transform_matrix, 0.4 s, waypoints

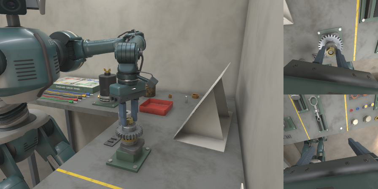R 331 -368 348, 0 0 -100, 0 -100 0, 110. L 450 20 143, -1 0 -100, -39 -92 0, 35. Base. Camera 709 -505 406, -36 88 -29, 93 38 -1
right matrix: 1.000 0.000 -0.001 0.331 0.000 -1.000 0.000 -0.368 -0.001 0.000 -1.000 0.348; gripper: 0.110
left matrix: 0.923 -0.386 -0.007 0.450 -0.386 -0.923 -0.001 0.020 -0.006 0.004 -1.000 0.143; gripper: 0.035
base: 0.000 0.000 0.000

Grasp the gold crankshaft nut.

left matrix: 0.883 0.469 -0.007 0.450 0.469 -0.883 -0.002 0.020 -0.007 -0.001 -1.000 0.144
base: 0.000 0.000 -0.001
